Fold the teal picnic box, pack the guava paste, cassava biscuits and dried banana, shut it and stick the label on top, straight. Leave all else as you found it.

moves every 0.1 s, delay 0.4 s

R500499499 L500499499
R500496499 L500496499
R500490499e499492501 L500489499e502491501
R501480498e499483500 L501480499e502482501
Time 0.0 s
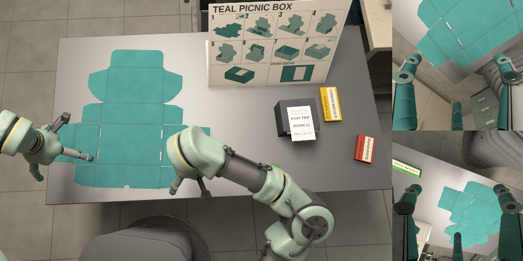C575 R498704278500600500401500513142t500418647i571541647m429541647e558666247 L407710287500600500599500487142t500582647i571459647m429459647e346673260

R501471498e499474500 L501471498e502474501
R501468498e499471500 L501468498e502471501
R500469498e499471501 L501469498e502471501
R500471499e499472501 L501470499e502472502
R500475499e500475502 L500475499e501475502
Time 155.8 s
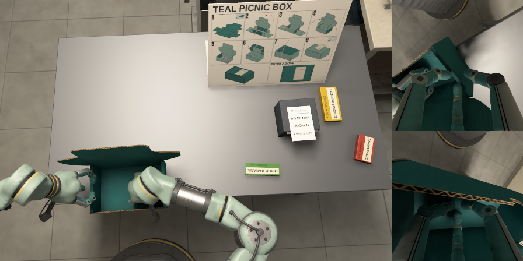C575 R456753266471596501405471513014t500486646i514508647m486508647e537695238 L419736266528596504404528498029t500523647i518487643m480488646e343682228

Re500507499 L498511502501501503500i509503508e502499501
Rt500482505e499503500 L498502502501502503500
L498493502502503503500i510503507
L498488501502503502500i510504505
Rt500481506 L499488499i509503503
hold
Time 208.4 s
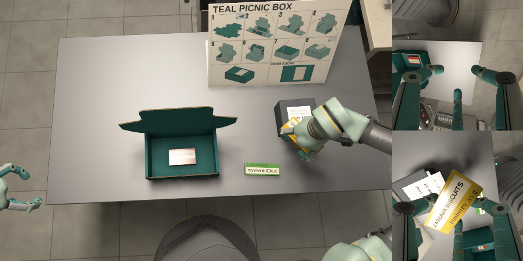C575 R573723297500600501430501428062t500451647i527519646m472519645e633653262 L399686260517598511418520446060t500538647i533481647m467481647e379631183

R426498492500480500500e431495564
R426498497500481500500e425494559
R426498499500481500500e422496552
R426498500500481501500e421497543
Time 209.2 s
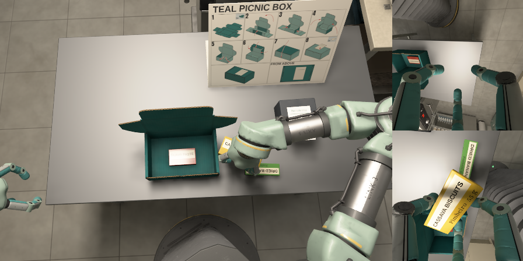C575 R524723288500600500471500404062t500451647i527519646m471519646e596651296 L398686260517598511418520446060t500538647i533481647m467481647e379631183

R436510500500481501500e431503511
R448520500500481501500e443510505
R467520500500486501500
hold
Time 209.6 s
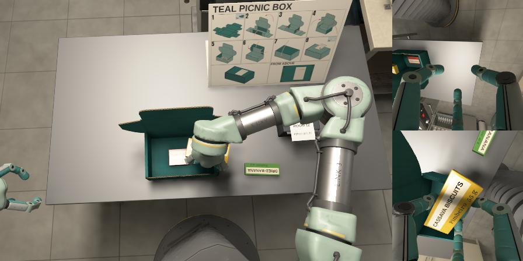C575 R503723289501600500489500401062t500451647i528519646m471519646e570650304 L398686260517598511418520446060t500538647i533481647m467481647e379631183

hold
R500500499
R501499499m500493499
hold
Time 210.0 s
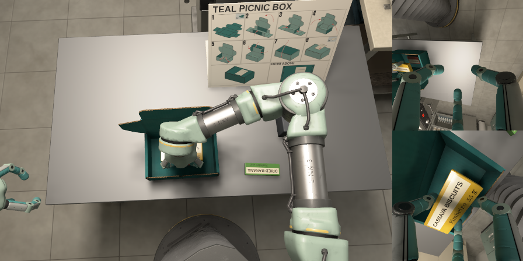C575 R489729289500600499506499400062t500450647i528518646m471518646e556652306 L398687259517598511418521446060t500538647i533481647m467481647e379631183

hold
hold
R502499500
hold
hold
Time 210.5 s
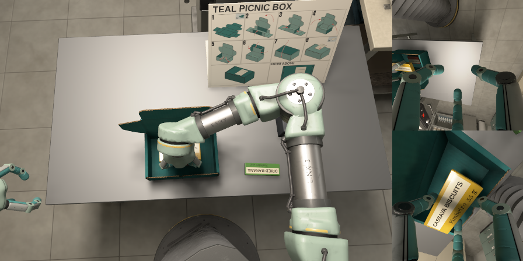C575 R489729289500600499507499400062t500450647i528518646m471518646e556653306 L398686259517598511418521446060t500538647i533481647m467481647e379631183

hold
hold
R502514499
R503530499
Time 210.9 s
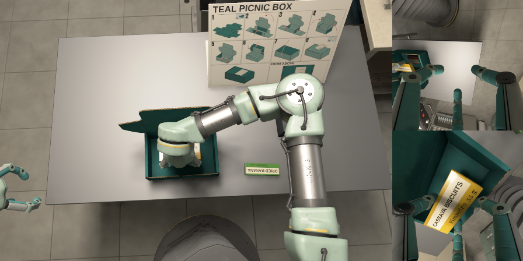C575 R489730290500600499507499400062t500450647i528518646m471518646e556653306 L398686259517598511418521446060t500538647i533481647m467481647e379631183

R503543499
R502545499
R501539499
R501531499501499500500t500509499i498495499m500496500
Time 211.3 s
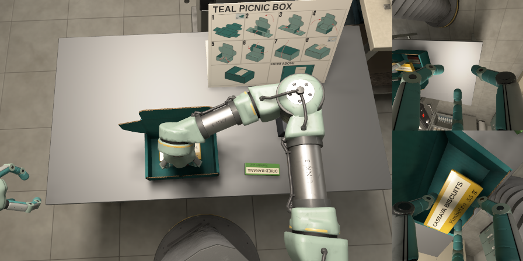C575 R490735290500600499507499400062t500450647i528518646m471518646e556655306 L398686259517598511418521446060t500538647i533481647m467481647e379631183

R501519499t500503500i500498500m500498500
Rt500499500i501500500m499500500
Rt500498500i502501500m498501500
Rt500497500i503501500m497502500
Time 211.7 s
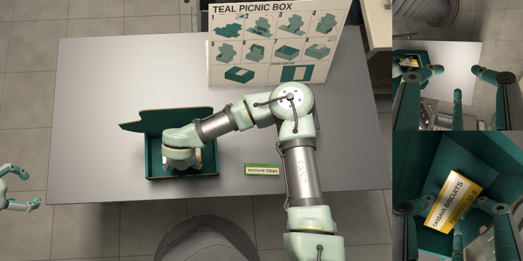C575 R490747290500600499507499400062t500450647i527518646m471518646e555664305 L398686260517598511418521446060t500538647i533481647m467481647e379631183

Rt500497500i505502500m496502500
Rt500492500i517508501m485507501
Rt500495500i515507501
Rt500499500
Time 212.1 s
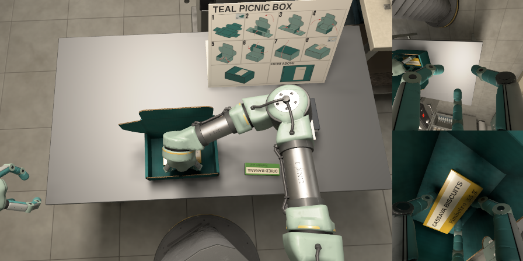C575 R490749290500600500507500400067t500447647i529520646m469519646e554665305 L398686259517598511418521446060t500538647i533481647m467481647e379631183

Rt500504500i505501500
Rt500506500
hold
hold
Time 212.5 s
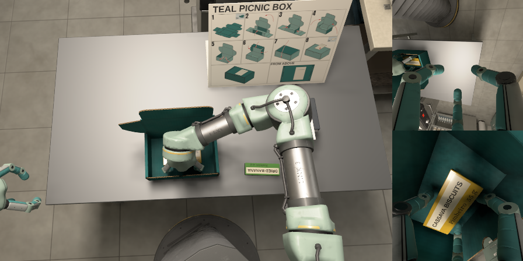C575 R490749290500600500507500400091t500441647i544526647m456526647e554665305 L398686259517598511418521446060t500538647i533481647m467481647e379631183

hold
R501481499
R501464499
R500450498
R501449496
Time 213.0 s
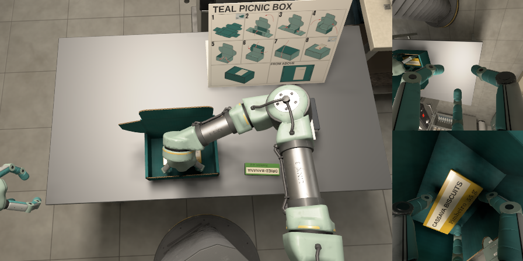C575 R490749290500600500507500400089t500447647i545526647m455526647e554665305 L398686259517598511418521446060t500538647i533481647m467481647e379631183

R503452489
R505458483
R505470484
hold
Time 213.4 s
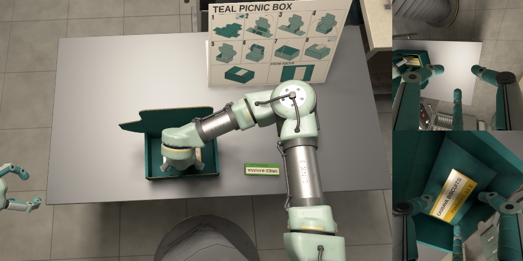C575 R490737289500600500507500400089t500447647i546526647m455526647e556658306 L398686259517598511418521446060t500538647i533481647m467481647e379631183

hold
hold
hold
B500501499
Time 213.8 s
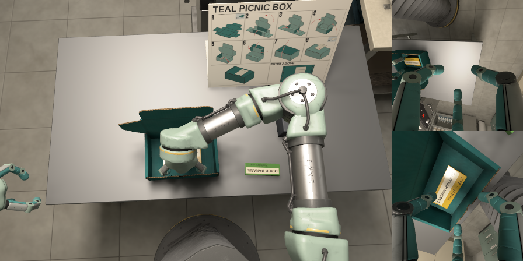C575 R491726285500600500507500400089t500447647i546526647m455526647e557652306 L398686259517598511418521446060t500538647i533481647m467481647e379631183

B499502492
B497506479
B495510464
B494514451
B492517440
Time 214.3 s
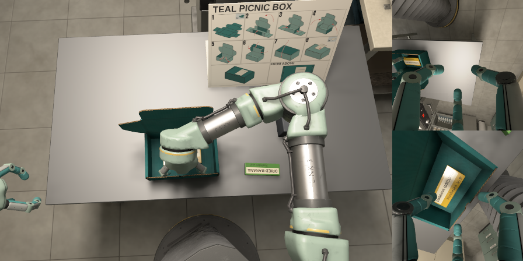C575 R491726285500600500507500400089t500447647i546526647m455526647e557652305 L398686260517598511418521446060t500538647i533481647m467481647e379631183

B491520432
B491521427
B491521426
B491520428
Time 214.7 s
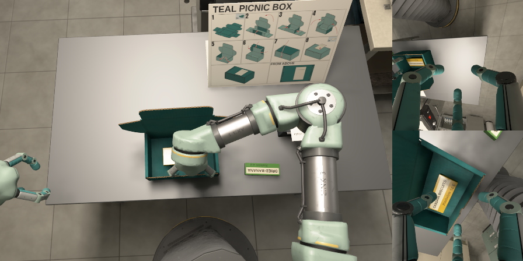C575 R502726283500600500495500400089t500447647i546526647m455526647e571652293 L406686268519598509412521456060t500538647i533481647m467481647e378631197

B492519434
R500499499 B493516443
B495513455
B496509468
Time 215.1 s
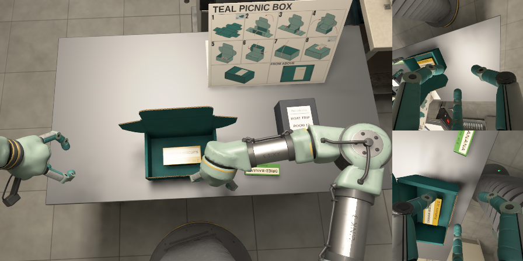C575 R521726274500600500472500404089t500447647i546526647m455526647e589652270 L425686283520598504405521479060t500538647i533481647m467481647e380631218

B498504483
hold
hold
hold
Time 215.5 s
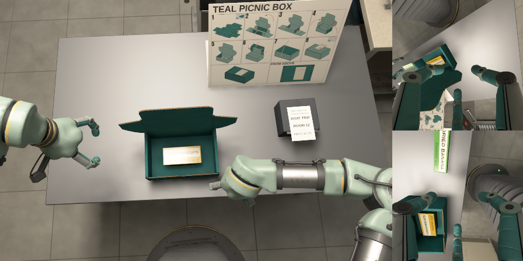C575 R530726267500600500459500409089t500447647i546526647m455526647e598652254 L436686289521598501403521491060t500538647i533481647m467481647e383631231

hold
hold
R502499500500499500500i499500500m501500500
R516505509500492500500t500502500i497498500m503498500
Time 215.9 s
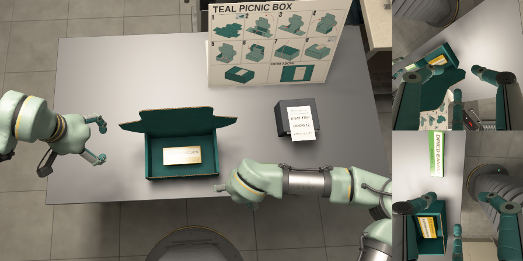C575 R532726267500600500458500409089t500447647i546526647m455526647e599652253 L438686290520598501402521493060t500538647i533481647m467481647e384631232

R532511519500485500500t500506499i492496499m508495499
R545516527500479500500t500501500i499499500m502499500
R551518530500476500500t500506499i494496499m506496499
R552518531500475500500t500501500i502501500m498501500
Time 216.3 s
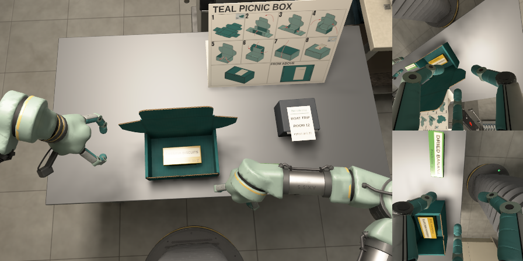C575 R532726267500600500458500409089t500447647i545526647m455526647e600652252 L438686290521598501402521493060t500538647i533481647m467481647e384631232

R549517529501476500500
R536512521501482500500
hold
Rt500499500
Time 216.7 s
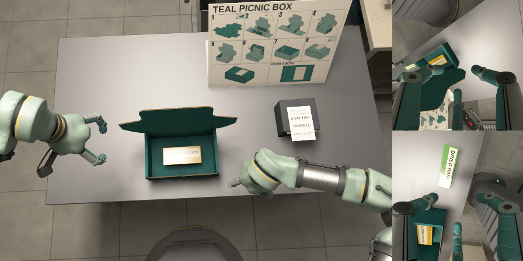C575 R545731275500600499480499402077t500452646i540523646m461523646e608652247 L438686290521598501402521493060t500538647i533481647m467481647e384631232

hold
hold
hold
R500514498
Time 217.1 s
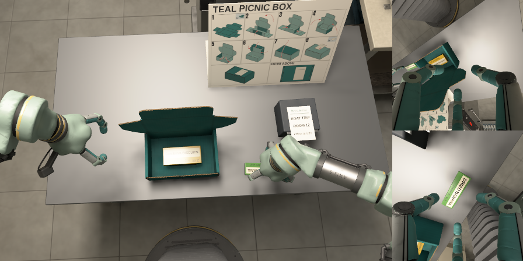C575 R556735282500600500498500400081t500452646i542524646m458524646e611653244 L438686290521598501402521493060t500538647i533481647m467481647e384631232

R501529498
R501539498
R501539498
R501535499
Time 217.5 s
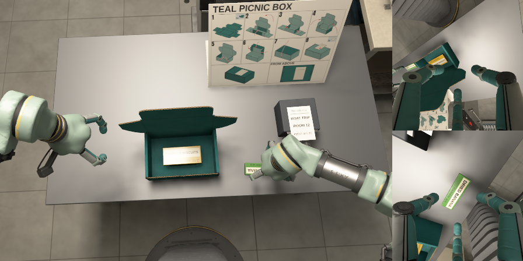C575 R556736282500600500499500400081t500451646i542524646m458524646e611653244 L438686290521598501402521493060t500538647i533481647m467481647e384631232

R501531498
R500521498
hold
hold
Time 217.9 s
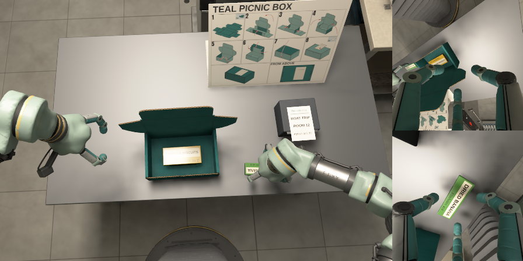C575 R557750282500600500499500400081t500451646i542524646m458524646e609661245 L438686290521598501402521493060t500538647i533481647m467481647e384631232

Rt500504500i496498500m504498500
Rt500505500
R500499499t500505500i496498500m504498500
Rt500505500i496498500m504498500
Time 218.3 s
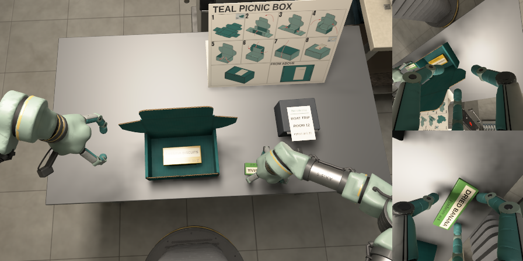C575 R557754282500600500499500400081t500451646i542524646m458524646e609664245 L438686290521598501402521493060t500538647i533481647m467481647e384631232

Rt500505500i496498500m504497500
Rt500505500i496498500m504498500
Rt500505500i496497500m504498500
Rt500505500i496497500m504498500
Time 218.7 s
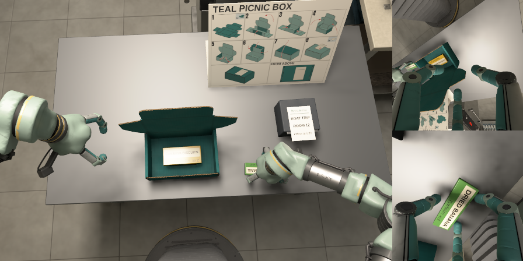C575 R557754282500600500499500400072t500457646i538522646m462522646e609664245 L438686290521598501402521493060t500538647i533481647m467481647e384631232

Rt500504500i496497500m504498500
Rt500504500i496498500m504497500
Rt500499500i496498500m504497500
Rt500499500i500501500m504497500
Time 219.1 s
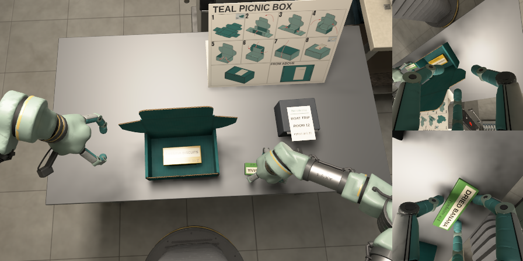C575 R557754282500600500499500400061t500463646i534520647m467519646e609664245 L438686290521598501402521493060t500538647i533481647m467481647e384631232

Rt500502500i498499500m501499500
Rt500508498i494496498m504497498
Rt500511497i490494497m507495497
Rt500510497i490493497m509494497
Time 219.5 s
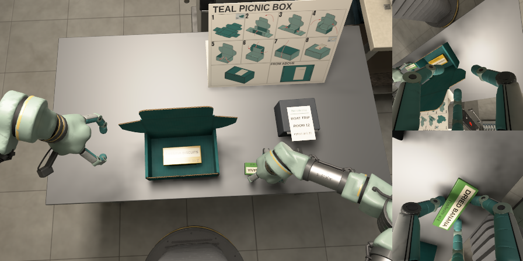C575 R557754282500600500499500400055t500463647i531518647m471517647e609664245 L438686290521598501402521493060t500538647i533481647m467481647e384631232

Rt500511498m508493498
Ri496493498m506493498
Rm504493498
Rt500510497i497493498m503492498
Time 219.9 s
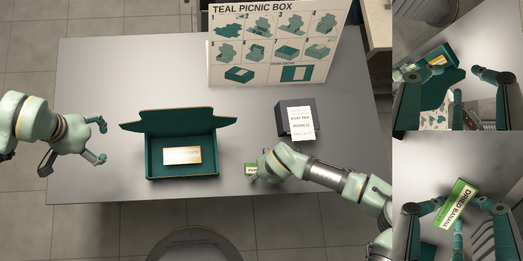C575 R557755282500600500499500400048t500466646i526517645m474517645e609664245 L438686290521598501402521493060t500538647i533481647m467481647e384631232

hold
Ri498492498
hold
R500487499
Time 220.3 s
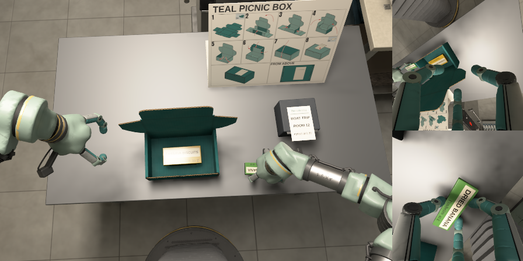C575 R557754282500600500499500400047t500465647i525517645m475516645e609664245 L438686290521598501402521493060t500538647i533481647m467481647e384631232

R500467499i498493499m502492498e503478501
R500447499500499500500i494495498m506494498
R500435499
R496432499
R490433500500498500500
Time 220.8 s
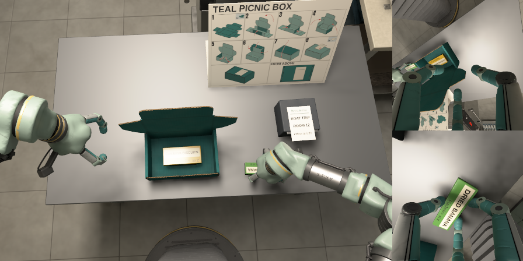C575 R557751282500600500499500400047t500465647i525516645m475516645e609662245 L438686290521598501402521493060t500538647i533481647m467481647e384631232

R477443502
R460460504500497500500
R446480506
R437495508499498500500i496493498
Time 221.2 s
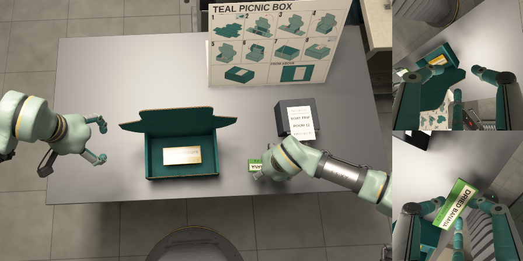C575 R556731282500600500500500400046t500465647i524517645m476516645e611650244 L438686290521598501402521493060t500538647i533481647m467481647e384631232

R434504508499498500500
R433508508500498500500
R433509507i495494498
R433510507501498500500
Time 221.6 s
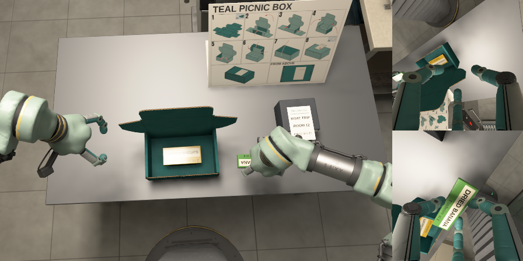C575 R542722284500600500502500400046t500465647i524517645m476516645e601645251 L438686290520598501402521493060t500538647i533481647m467481647e384631232

R433510508
R433510508500498501500
R434510508500498501500
R434510508
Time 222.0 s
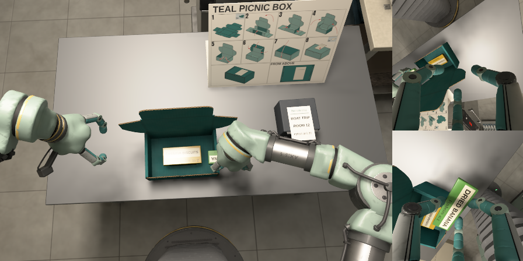C575 R520725287500600500504500400045t500465647i524516645m477516645e583648260 L438686290521598501402521493060t500538647i533481647m467481647e384631232

R446508506501498500500
R465504503
hold
hold
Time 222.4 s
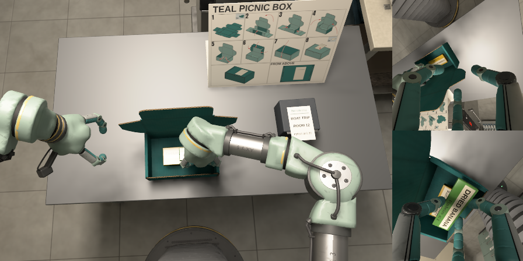C575 R498729291500600499507499400045t500465647i523517645m477516645e562652265 L438686290521598501402521493060t500538647i533481647m467481647e384631232

hold
hold
hold
hold
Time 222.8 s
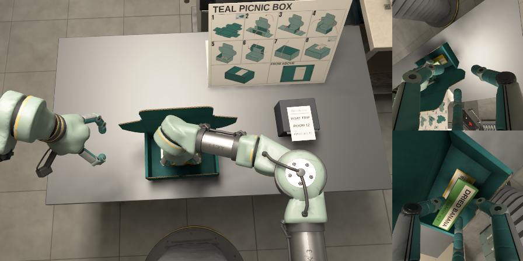C575 R489730292501600500508500400045t500465647i523517645m477516645e553653265 L438686290521598501402521493060t500538647i533481647m467481647e384631232

hold
R502498499
hold
hold
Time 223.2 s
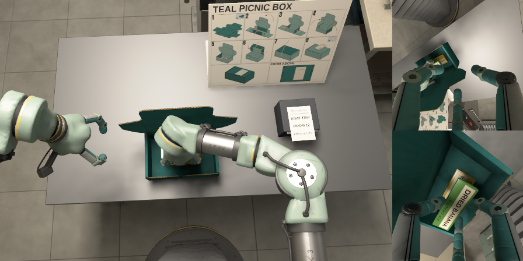C575 R489730292500600500508500400045t500465647i523517645m477516645e553653265 L438686290521598501402521493060t500538647i533481647m467481647e384631232

R502511498
R502523498
R502531498
R502530498
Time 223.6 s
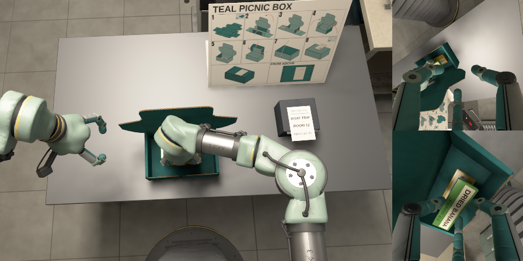C575 R489730292500600500508500400045t500465647i523517645m477516645e553653265 L438686290521598501402521493060t500538647i533481647m467481647e384631232

R502526498
R502521498t500508498i497495498m504496498
Rt500503500i499498500m501498500
R501506499t500499500i501500500m499500500
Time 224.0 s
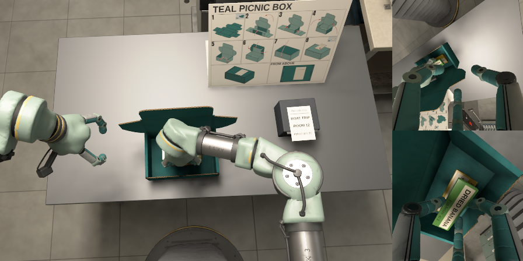C575 R490738292500600500508500400045t500465647i523517645m477516645e552659265 L438686290521598501402521493060t500538647i533481647m467481647e384631232

R501501499t500498500i502501500m498501500
Rt500497499i503502500m497501500
Rt500496499i504502500m496502500
Rt500492500i510504501m489504501
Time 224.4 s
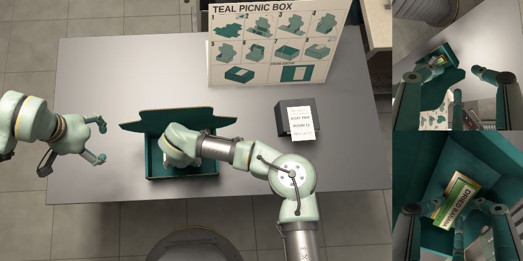C575 R490744291500600500508500400047t500464647i524517645m477517645e552663265 L438686290521598501402521493060t500538647i533481647m467481647e384631232

Rt500495500i510504501m489504501
Ri508503501
Ri505501500
Rm498500500
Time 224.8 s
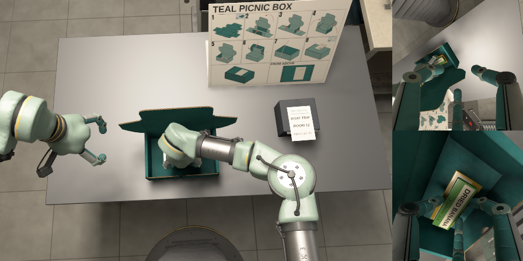C575 R490744292500600500508500400057t500459646i529519646m472519646e551663265 L438686290521598501402521493060t500538647i533481647m467481647e384631232

hold
Ri501500500m499500500
hold
hold
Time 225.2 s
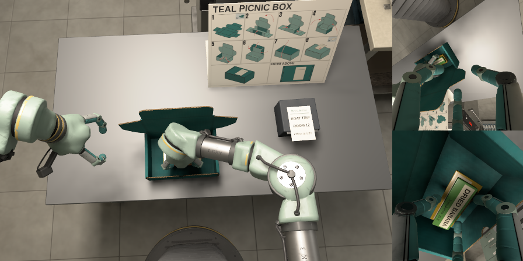C575 R490744292500600500508500400070t500456646i537522646m463522646e551663265 L438686290521598501402521493060t500538647i533481647m467481647e384631232

R501486499 L511520497t500499500i499500500
R501473499500501501500t500501500i499500500m501499500 L520541495501500499500m501501500
R502458499500504503500t500504500i495497500m505497500 L527559493501500498500t500496499i495503499m506503499
R502453498501509506500t500503500i498499500m503498500 L530564493t500499500i499500500m501500500
R502456498502514509500t500503500i497498500m503498500 L530566493501499497500
R503465498502517512500t500507499i493496499m507496499 L531566493502499497500i501499500m498499500
R503472498502519513500t500501500i499499500m501499500 L531566493
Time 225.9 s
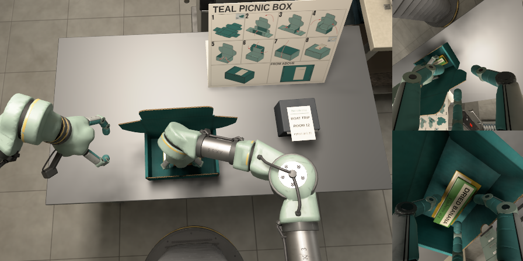C575 R490739292500600500507500400070t500457646i537522646m463521646e553659265 L441694289521598501402521493059t500538647i533481647m468482647e384637234

R503476498502520514500t500504499i495497499m505497499 L529562493502500497500
R503477498502521514500t500502501i499500501m500500501 L522545495
R504479498502521515500t500503500i497498500m503498500 L512525496
R506481498501521515500i499499501m500500501
